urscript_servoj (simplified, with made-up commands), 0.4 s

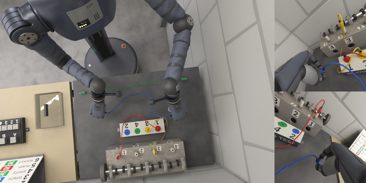R joints 2 3 -23 119 -35 -97 51, 457 -189 89, 7 -8 -99, 77 -63 10, 2, tips 15 34 124, 16 59 126, 7 44 65, -10 42 58, -21 40 53. L joints 53 29 -60 87 25 -64 49, 664 130 141, 15 -1 -99, -99 7 -15, 4, tips 15 -32 124, 16 -57 126, 7 -45 66, -10 -42 58, -21 -41 53. Torso joints 815. Base. Camera 551 -22 1056, -10 6 -99, 51 86 0
right: servoj([0.0359, 0.0481, -0.3973, 2.0785, -0.6076, -1.6917, 0.8867])
right: rq_move(248)
right: set_thumb([0.015, 0.034, 0.124])
right: set_index([0.016, 0.059, 0.126])
right: set_middle([0.007, 0.044, 0.065])
right: set_ring([-0.010, 0.042, 0.058])
right: set_little([-0.021, 0.040, 0.053])
left: servoj([0.9224, 0.5129, -1.0505, 1.5230, 0.4326, -1.1163, 0.8573])
left: rq_move(245)
left: set_thumb([0.015, -0.032, 0.124])
left: set_index([0.016, -0.057, 0.126])
left: set_middle([0.007, -0.045, 0.066])
left: set_ring([-0.010, -0.042, 0.058])
left: set_little([-0.021, -0.041, 0.053])
set_torso([0.815])
set_base([0.000, 0.000, 0.0000])

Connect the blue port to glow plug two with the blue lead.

right: servoj([0.0816, 0.1261, -0.3836, 2.0810, -0.4478, -1.5892, 1.1381])
right: rq_move(255)
right: set_thumb([0.016, 0.044, 0.122])
right: set_index([0.017, 0.050, 0.124])
right: set_ring([-0.010, 0.043, 0.058])
left: servoj([0.9490, 0.3718, -0.9521, 1.4435, 0.4931, -1.1090, 1.0077])
left: rq_move(255)
left: set_thumb([0.015, -0.039, 0.122])
left: set_index([0.017, -0.050, 0.124])
left: set_middle([0.007, -0.045, 0.065])
left: set_little([-0.021, -0.040, 0.053])
set_base([0.000, 0.000, -0.0002])
